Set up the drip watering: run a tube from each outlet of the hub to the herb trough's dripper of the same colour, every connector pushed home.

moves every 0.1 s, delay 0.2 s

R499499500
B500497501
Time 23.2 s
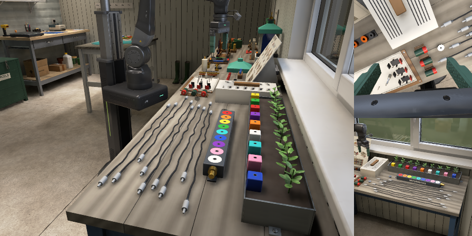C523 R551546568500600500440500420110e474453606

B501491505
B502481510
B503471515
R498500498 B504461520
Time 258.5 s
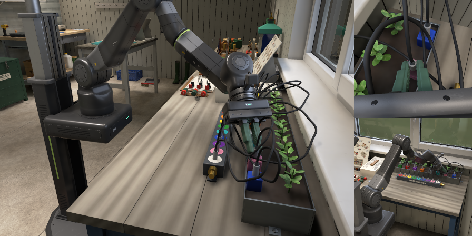C523 R547579385510571431401500485013e481488475

R499495505
R497486513
R494474521
R490465526
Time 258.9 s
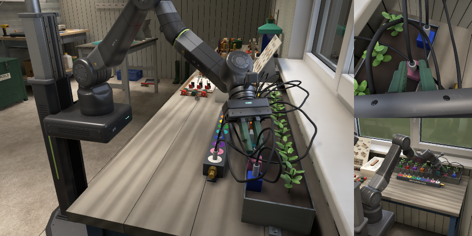C523 R546577386510571430401500485019e480486477

R485458529501497500500
R478455532502491500500
R472456533503485500500
R469460533503479501500
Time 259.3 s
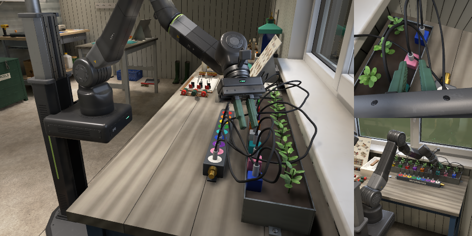C523 R542561397513571431402500482019e469472487

R470467530503476502500
R472474526503476502500
R475479522503479502540
R477483519503481502540
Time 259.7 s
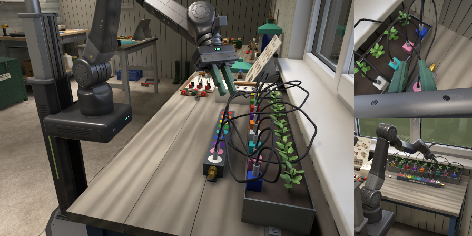C523 R529546411532574441412500453019e447458498

R478485518503481503540
R477486518502481503540
R476485520502480503540
R474485522502479503540
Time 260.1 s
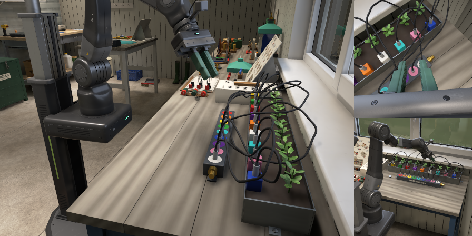C523 R520539419545577455429500429043e434453505

R471484525502477503540
R467483528502476504540
R465483528502478504540
R466485527501481503532
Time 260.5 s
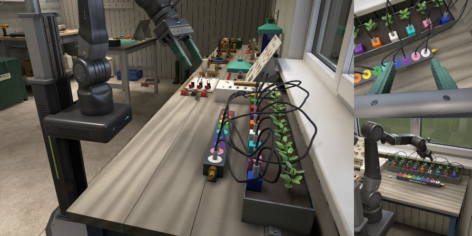C523 R509532428554580473454500411068e421451513

R471489523501486503500
R476492518501491502500
R484495512501495502500
hold
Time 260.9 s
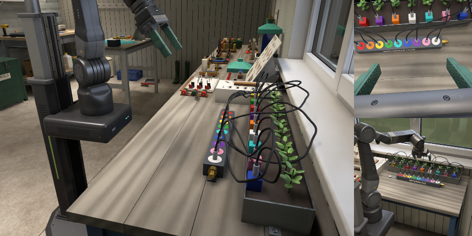C523 R496526439556582487478500403110e412450521

R499500502500499501500
R500500500
hold
hold
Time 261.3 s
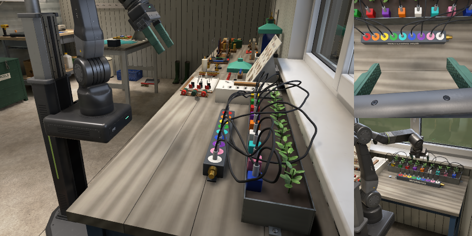C523 R493525441555583489481500402110e411450522

hold
hold
hold
hold
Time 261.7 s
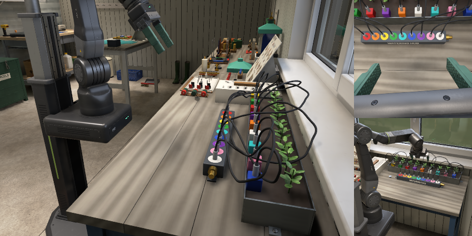C523 R493525441555583489481500402110e411450522

hold
hold
hold
hold
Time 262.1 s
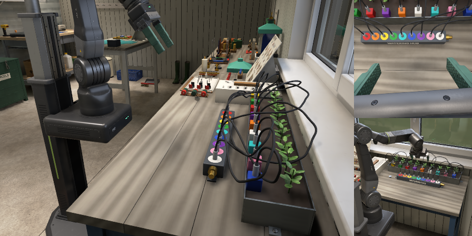C523 R493525441555583489481500402110e411450522

done
